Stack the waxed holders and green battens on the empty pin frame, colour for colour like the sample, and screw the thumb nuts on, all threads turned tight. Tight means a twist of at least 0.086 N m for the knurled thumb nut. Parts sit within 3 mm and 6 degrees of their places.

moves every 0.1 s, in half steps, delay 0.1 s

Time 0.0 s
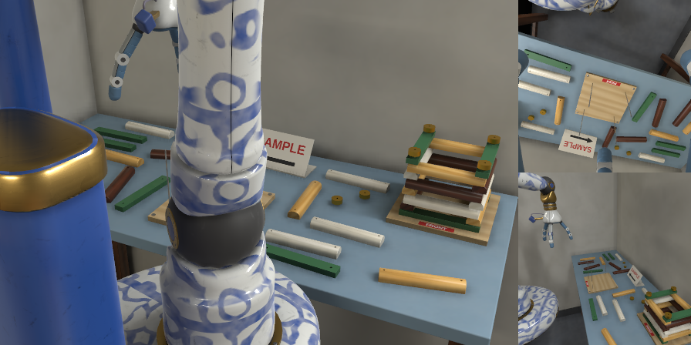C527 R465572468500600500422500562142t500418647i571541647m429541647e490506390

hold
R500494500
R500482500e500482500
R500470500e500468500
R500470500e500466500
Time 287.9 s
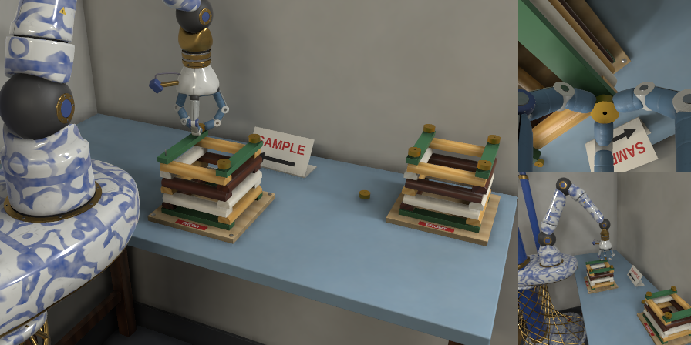C527 R467628551500600500521500598018t500483632i515508632m485507632e425508511

R497498501500614500500
R497498501498606499500
R497498501498576499500
R499498502500548500500
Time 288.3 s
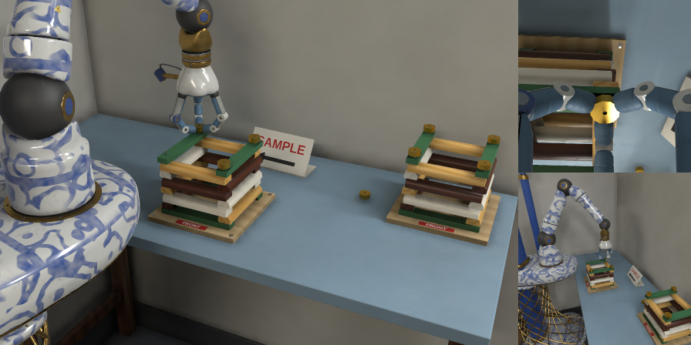C527 R467628551500600500586500551018t500483632i515508632m485508632e420509515

R499498502500548500500
R499498502501558498500
R499498502501564498500
R499498502500566500500
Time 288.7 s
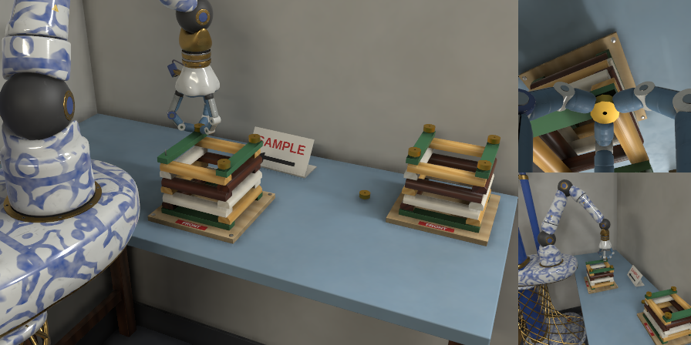C527 R467628551500600500599500513018t500483632i515508632m486508632e418510516

R499498502498568499500
R499498502498568499500e477508518
R499498502500566500500
R499498502500566500500
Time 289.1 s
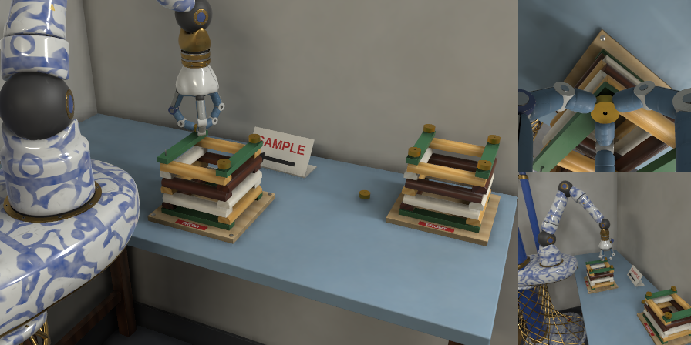C527 R467628551500600500591500458018t500483632i515508632m486509632e414512520

R499498502500568500500
R499498502500566500500
R500498500500566500500t500508495i487496492m510491493
R500498500498566499500t500508495i485496491m510489492e475514519
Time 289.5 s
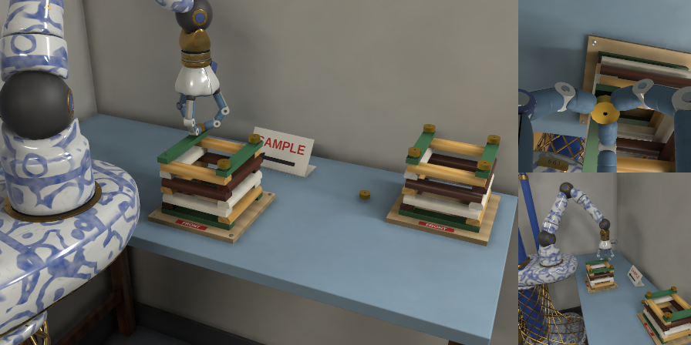C527 R467628551500600500560500420018t500483632i516505632m488511632e410513523

R500498500498568499500t500507496i486498493m508489493
R500498500500568500500t500505496i488500494m506490494
R500498500500568500500t500506496i487500494m506489494
R500498500498566499500
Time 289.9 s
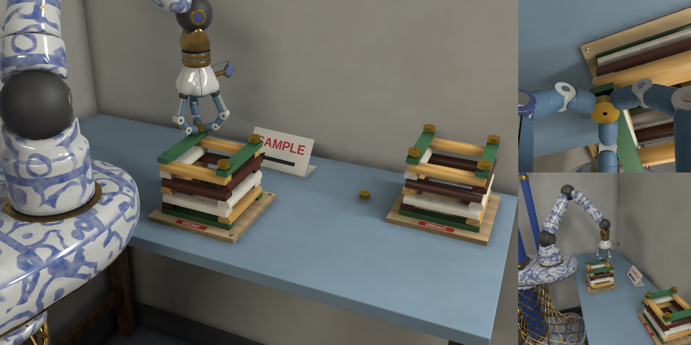C527 R467628551500600500514500401018t500483632i516505632m487511632e406517527

R499498502498566499500t500507495i486500492m508488492
R497498501500568500500t500508495i484499491m509487491
R497498501500568500500t500509494
R498498499500564500500t500508495m509486491e476522522
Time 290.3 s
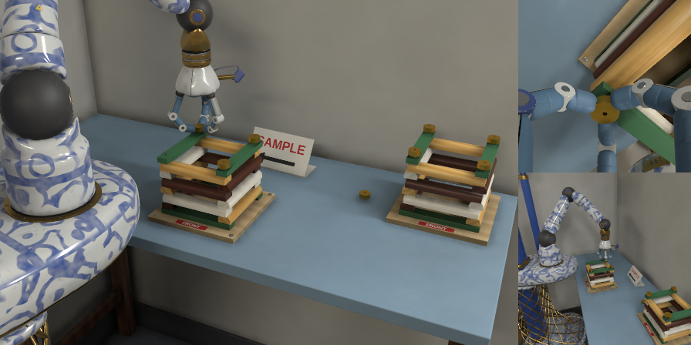C527 R467628551500600500465500406018t500483631i516505632m487511632e402520531

R500498500500550500500i483500491
R498498499500534500500
R500500500500498500500i482501490m509485490
hold
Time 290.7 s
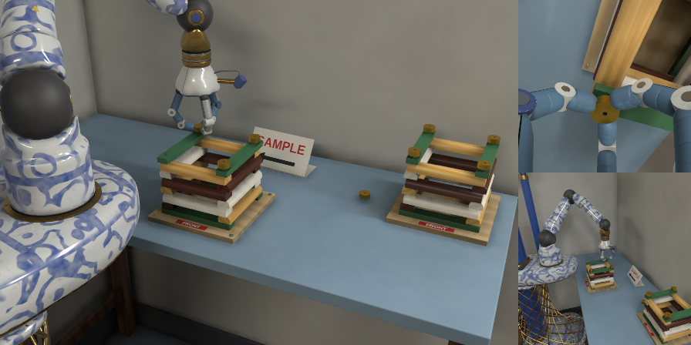C527 R467628551500600501438500421017t500483631i516504632m487511632e400523533

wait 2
Ri483502491m509485490
Ri485499492m511488491
R498498499500502500500t500503498i493499497m505494497
R498498499500506500500t500499500i500499500m501500500
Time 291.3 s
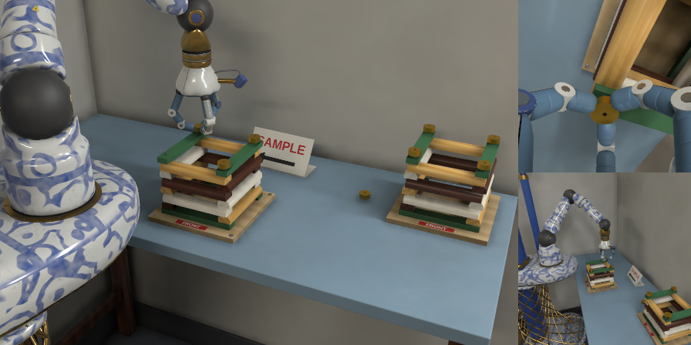C527 R468628551500600500443500418018t500483631i516505632m486510632e400522533

R500500500500506500500t500499500i501501500m499500500
R500498500500504500500t500499500m498500500
R502484501500498500500t500498499i501503499m497500499
R504466501500488500500t500496499i502503499m496501499
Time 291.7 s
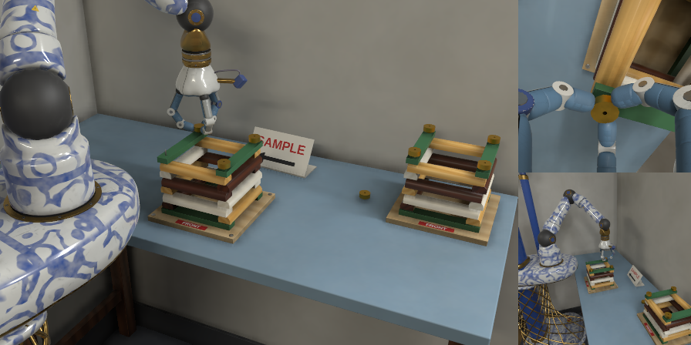C527 R467627551500600501440500420022t500481632i518505633m484512633e400522533

R523460512500464500500t500493500i506507499m493503499
R549466525500436500500t500494501i505506500m494502500
R570480536500416500500i503504501
R578496539500408500500i501502501
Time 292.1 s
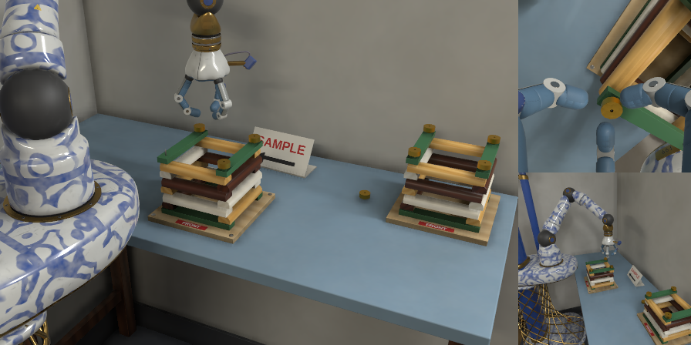C527 R474620555499600500471500404035t500475632i523512632m478514632e404520530

R579506541501404498500
R579512541503402499500e575528521
R581514542503402499500
R582516540503404499500
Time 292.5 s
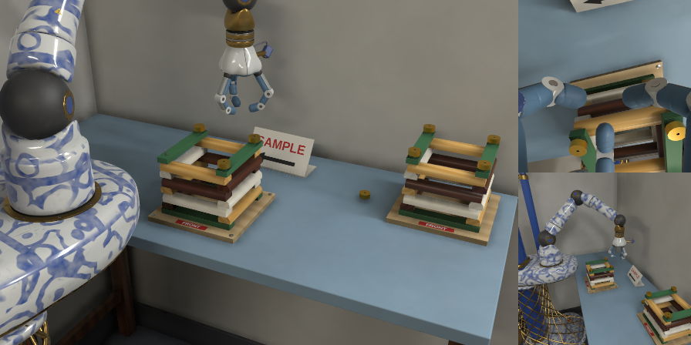C527 R494621565499600499549499413037t500474632i523513632m477514632e425526536

R582518540503404499500
R579518541503402499500
R575516540503406499500
R574516537502410501500
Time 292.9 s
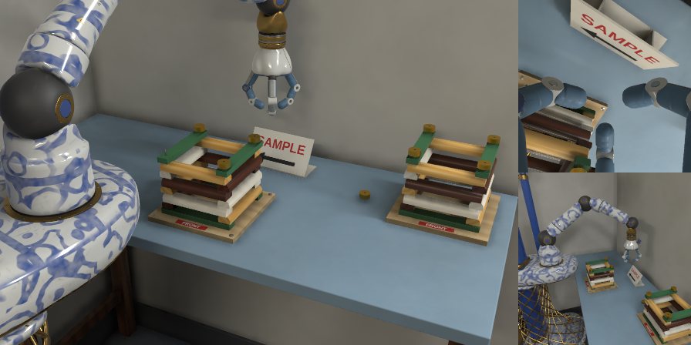C527 R511625573500600499594500466037t500474632i523513632m477514632e442536537

R559514530504428501500
R543510523504448499500
R522506511503470499500
R507502504
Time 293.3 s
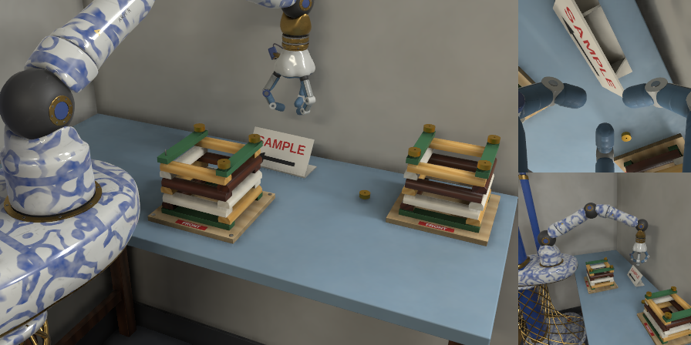C527 R520627578500600500600500506037t500474632i523513632m477514632e453544537

hold
hold
hold
B499496500
B498488500
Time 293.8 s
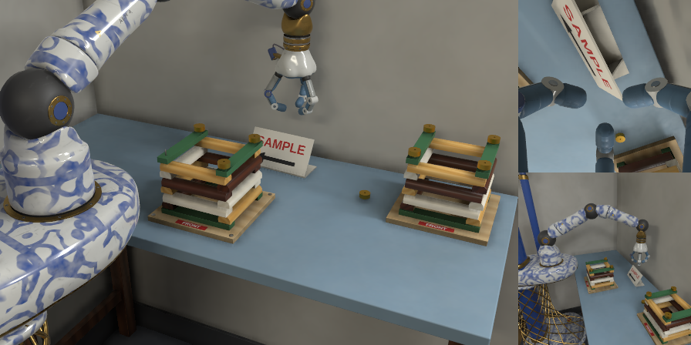C527 R520627578500600500600500506037t500474632i523513632m477514632e453544537

B496478500
R503500497 B494469500
B493462500
B492455500
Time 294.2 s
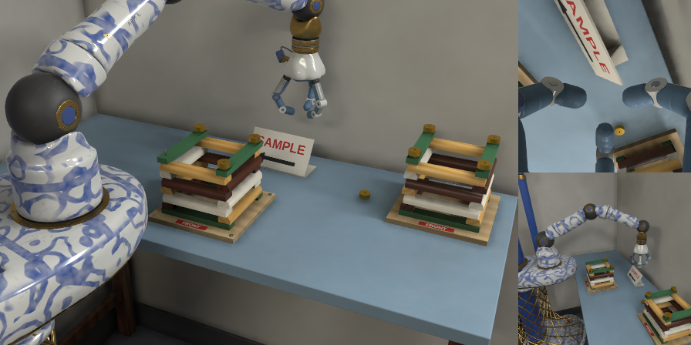C527 R527627570500600500600500506037t500474632i523513632m477514632e462544527

B491452500
B490451500
B490452500
B492457500
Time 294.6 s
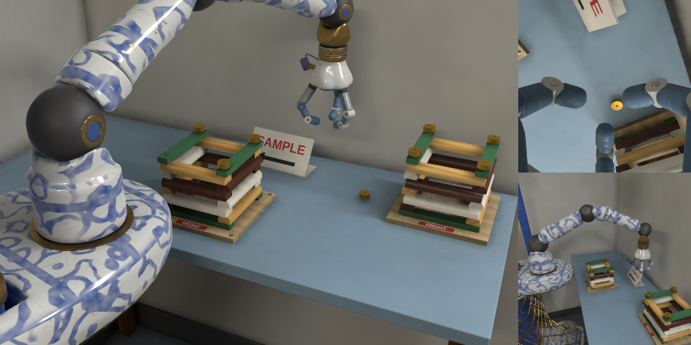C527 R541627554500600500600500506037t500474632i523513632m477514632e475544511

B493464500
B495472500
B497481500
hold
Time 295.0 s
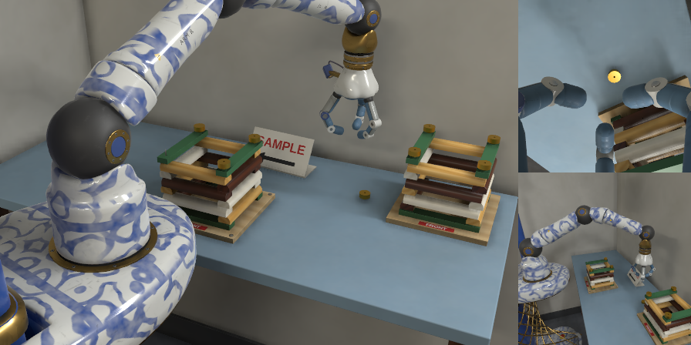C527 R551627543500600500600500506037t500474632i523513632m477514632e484544501

hold
hold
hold
hold
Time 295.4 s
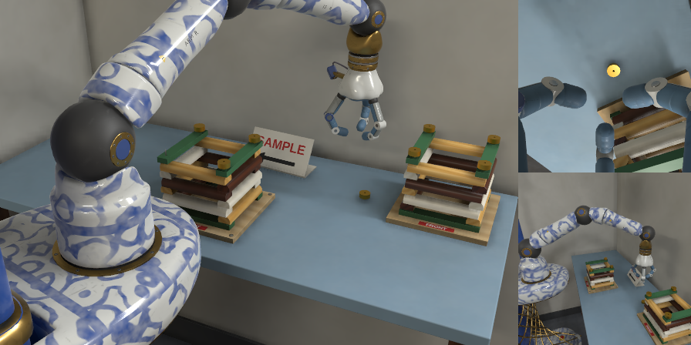C527 R551627542500600500600500506037t500474632i523513632m477514632e484544501

hold
R504516499
R509538497
R515564494
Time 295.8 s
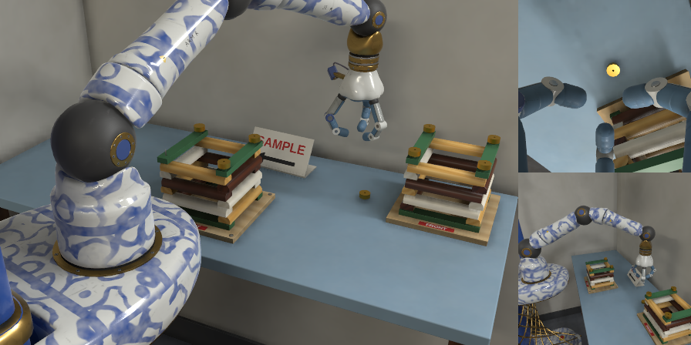C527 R552630542500600500600500506037t500474632i523513632m477514632e485546502

R519584494
R522592492
R522590492
R516568495
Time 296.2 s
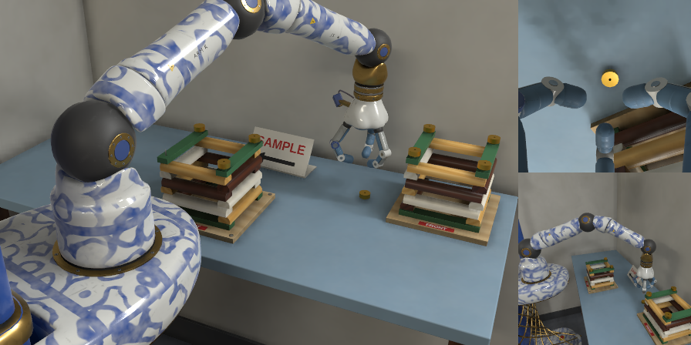C527 R556647541499600500600501506037t500474632i523513632m477514632e491557503

R512546496
R505522497
hold
hold
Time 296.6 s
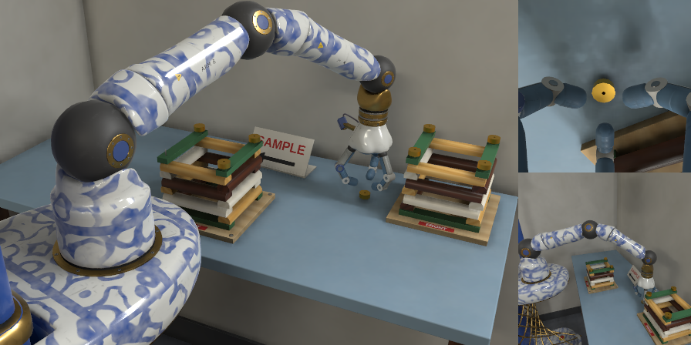C527 R558656540500600500600500506037t500474632i523513632m477514632e493561503

hold
R500500500
R500502500
R500518500
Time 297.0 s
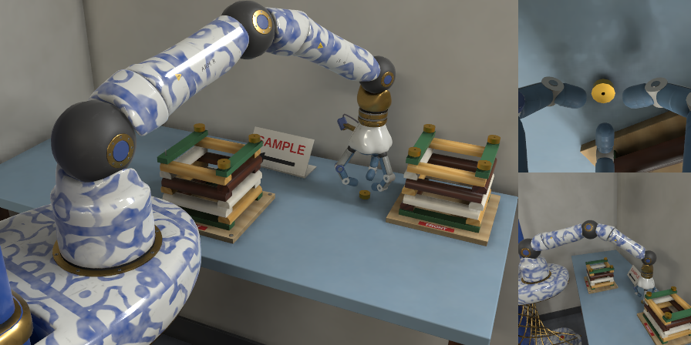C527 R558656540500600500600500506037t500474632i523513632m477514632e493561503

R498534499
R498536499
R500528500
R500516500
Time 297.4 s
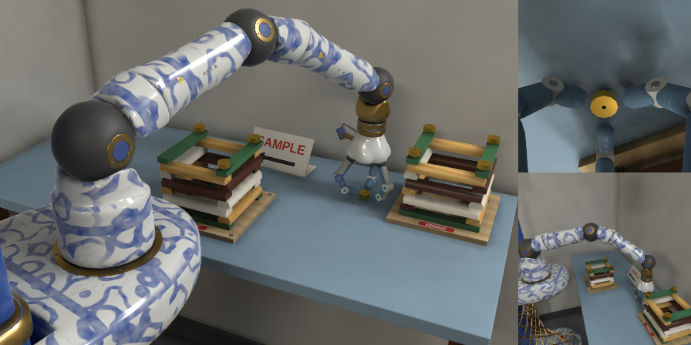C527 R558663540500600500600500506037t500474632i523513632m477514632e494565504

hold
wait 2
Rt500503500i498499500m502499500
Rt500505500i496498500m504498500
Rt500505500i496498500
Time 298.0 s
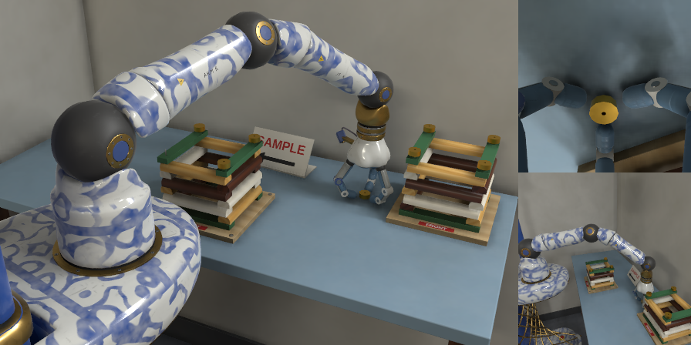C527 R558664540500600500600500506036t500474632i523513632m477513632e494566504

Ri496498500m504497500
Rt500503500i496498500m504497500
Ri496498500
Rt500503500i496498500m504498500
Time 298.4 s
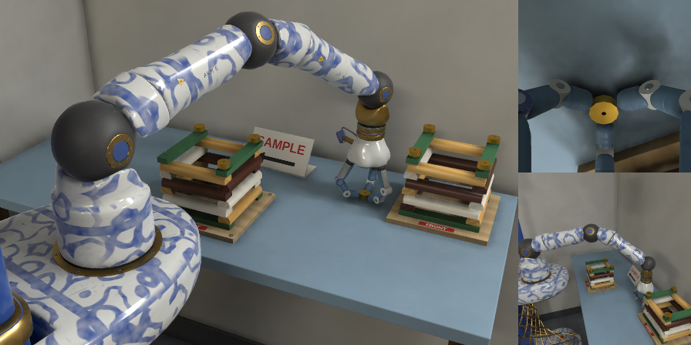C527 R558664540500600500600500506024t500480632i517510632m483510632e494566504

Rt500503500i496498500m504498500
Rt500499499i499499499m501499499
Rt500501498i496498497m503498497
R500498500t500503498i495497496m505497496
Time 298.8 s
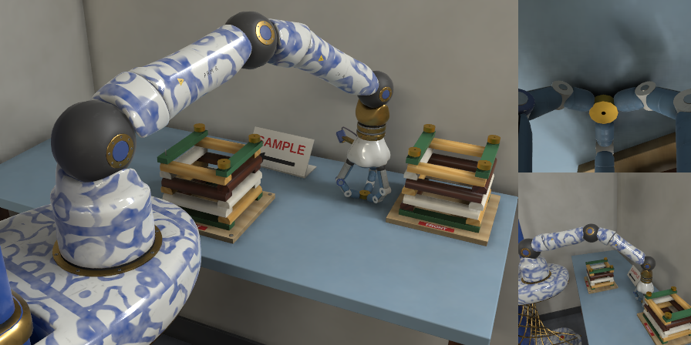C527 R558664540500600500600500506021t500480632i516509633m484509633e494566504

R500484500
R500466500500498500500m505498498
R496440499500494500500
R486422497500486500500
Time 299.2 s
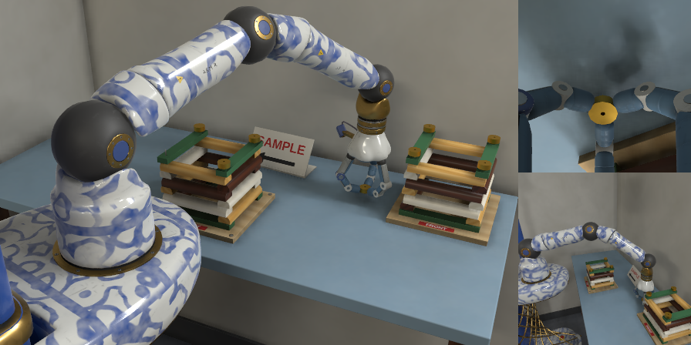C527 R558657540500600500600500508020t500481632i515509632m485509632e493561503

R460418493500456500500
R432428488497426501500e446406491
R418434485497410501500e441404482
R415436484499406502500e444406471
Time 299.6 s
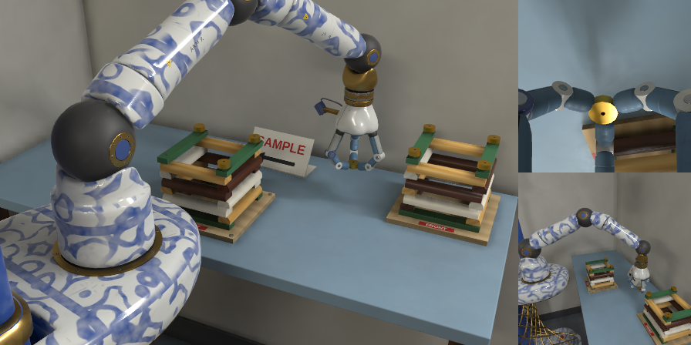C527 R546641538501600500585499552020t500481632i515509632m485509632e483541500

R415438484499406502500
R415440484497404501500
R413440484497404501500
R415440482497404501500
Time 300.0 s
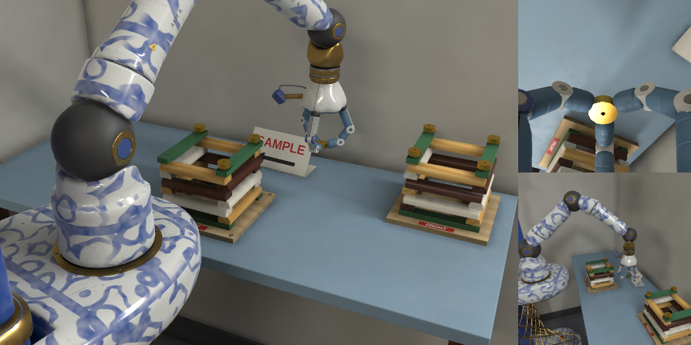C527 R530630535501600500540499592020t500481632i515508632m485509632e474527494

R415448484497404501500
R415460484497404501500
R415478484499404502500
R415490484499404502500t500503498m504497497
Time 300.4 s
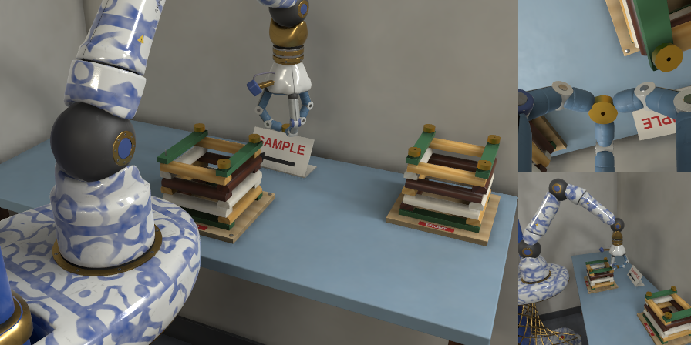C527 R509619532501600501463500593020t500481632i515508632m485509632e464512479

R415496484497406501500
R416498487497406501500
R417500485499406502500
R417500485499406502500
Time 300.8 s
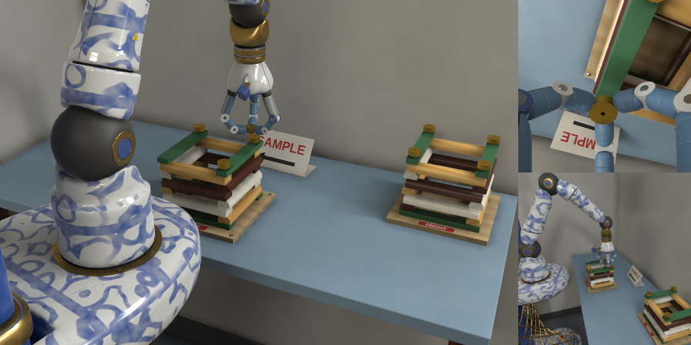C527 R493619529501600500416500554019t500481632i515508632m485508632e460508474

R417500483499406502500
R419498484499408502500
R417498485499408502500
R417500485500406500500
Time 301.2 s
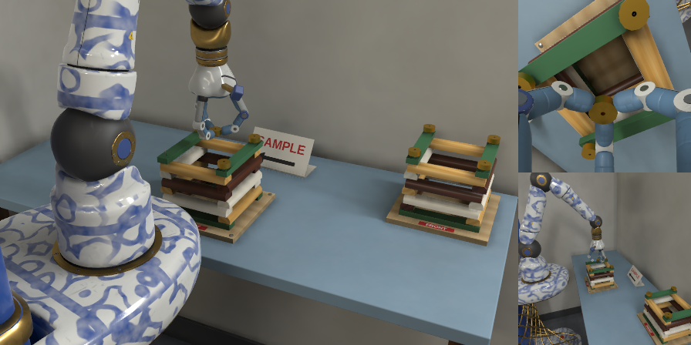C527 R475619526500600501401500487019t500481632i515508632m485508632e455504467

R417500485500406500500
R419500484499408502500
R421500484499412502500
R429500487499420502500
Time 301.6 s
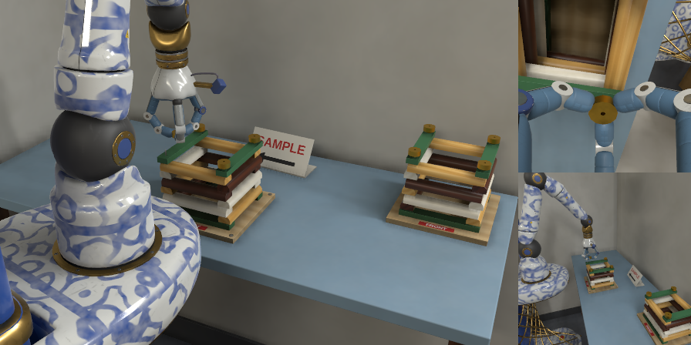C527 R455619522500600501439501421019t500481632i515508632m485508632e449502462

R448502491499442502500
R470504494499466502500
R486504497499482502500
R492502499500492500500t500502499i497498499m502498499
